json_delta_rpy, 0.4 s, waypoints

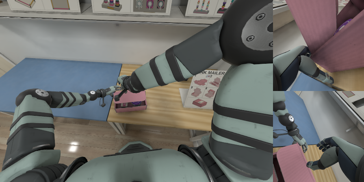R 455 40 248, 16 8 -98, 89 42 18, 56, tips 13 5 104, 18 74 105, 4 73 105, -10 74 102. L 559 109 39, 24 -39 -89, -47 75 -46, 81, tips 12 10 103, 17 -89 104, 3 -90 105, -11 -90 102. Base. Head -6 55. Camera 126 -6 675, 57 -6 -82, -10 -99 0

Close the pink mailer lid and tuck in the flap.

{"right": {"position": {"x": -16.2, "y": 0.4, "z": -44.1}, "rotation": {"roll": 0.2, "pitch": 0.0, "yaw": 0.1}, "grip": 0.68, "thumb": {"thumb_x": 0.3, "thumb_y": 0.4, "thumb_z": 0.1}, "index": {"index_x": 0.4, "index_y": -0.7, "index_z": 0.9}, "middle": {"middle_x": 0.0, "middle_y": -1.5, "middle_z": 0.3}, "ring": {"ring_x": 0.0, "ring_y": 0.2, "ring_z": 0.0}}, "left": {"position": {"x": -15.7, "y": -2.0, "z": 0.2}, "thumb": {"thumb_x": 0.0, "thumb_y": 0.7, "thumb_z": 0.2}, "index": {"index_x": -0.1, "index_y": 0.0, "index_z": 0.2}, "middle": {"middle_x": 0.1, "middle_y": -0.3, "middle_z": -0.1}, "ring": {"ring_x": 0.1, "ring_y": 0.9, "ring_z": 0.1}}, "base": {"forward": 0.0, "left": 0.1, "turn_left": 0.0}}
